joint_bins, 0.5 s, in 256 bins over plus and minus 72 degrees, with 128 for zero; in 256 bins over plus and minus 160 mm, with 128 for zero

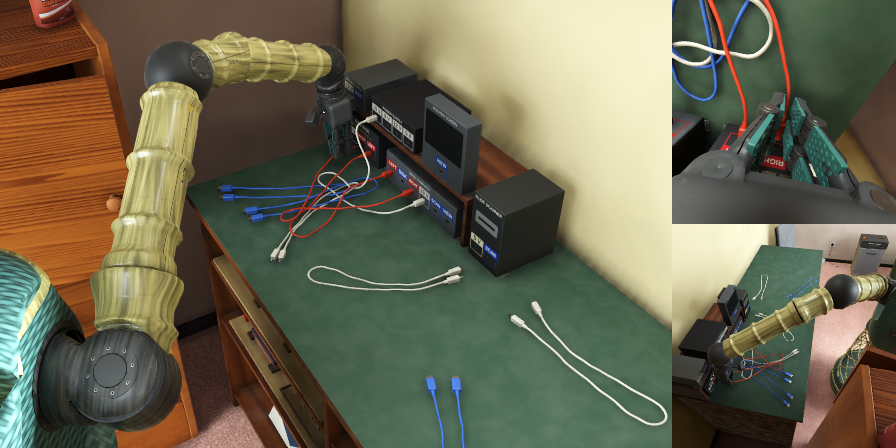R joints 119 -4 -31 63 29 -58 28, 961 -423 866, 8 -11 -99, 82 58 0, 10. Torso joints 496. Base. Camera -583 -614 1862, 78 11 -62, 11 -99 -3

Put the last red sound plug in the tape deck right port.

127 129 128 125 128 127 128 1 128 128 128 128
